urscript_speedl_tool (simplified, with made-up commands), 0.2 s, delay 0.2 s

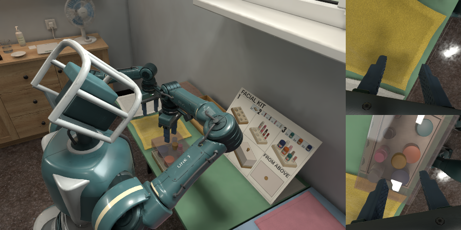R -5 650 754, -1 100 0, -46 0 -89, 48. L -102 674 956, -1 100 1, -82 0 -57, 50. Base. Camera 823, 0 59 81, 100 -1 0

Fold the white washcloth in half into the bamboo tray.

right: speedl(in_tool([-0.019, 0.006, 0.001, 0.01, 0.00, 0.67]), a=5)
right: rq_move(144)
left: speedl(in_tool([0.000, 0.000, 0.000, 0.00, 0.00, 0.00]), a=5)
left: rq_move(140)
set_base([0.000, 0.000, 0.00])
